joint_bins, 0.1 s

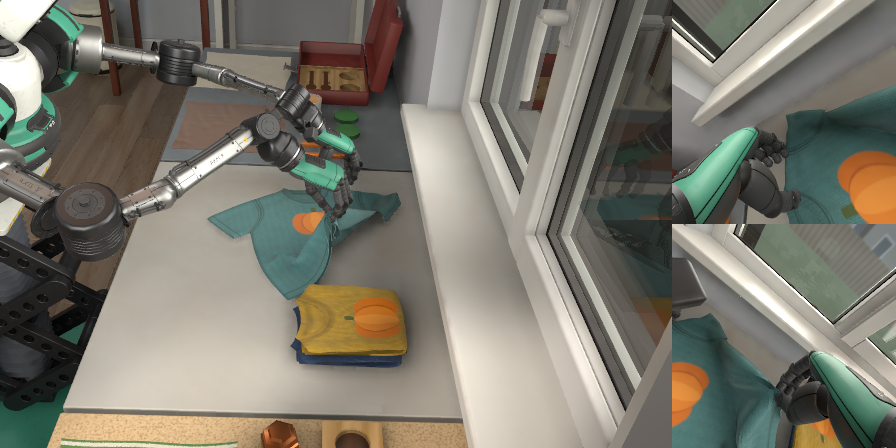R joints 88 33 -70 83 43 -69 49, 700 -123 135, 16 -1 -99, 99 2 16, 0, tips 17 45 121, 20 60 126, 4 57 125, -12 53 122, -28 54 109. L joints 88 21 -75 62 43 -70 57, 726 120 53, 1 0 -100, -98 -22 -1, 46, tips 15 -16 124, 21 -77 126, 4 -77 126, -13 -78 122, -28 -79 110. Torso joints 177. Base. Camera 649 -1189 870, 5 81 -58, 100 -2 6

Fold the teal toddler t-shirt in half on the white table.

128 128 128 128 128 128 128 0 128 128 128 128 128 128 128 128 128 128 128 128 128 128 128 127 126 128 122 128 132 124 122 128 128 128 128 128 128 128 128 128 128 128 128 128 128 128 128 128 128 128
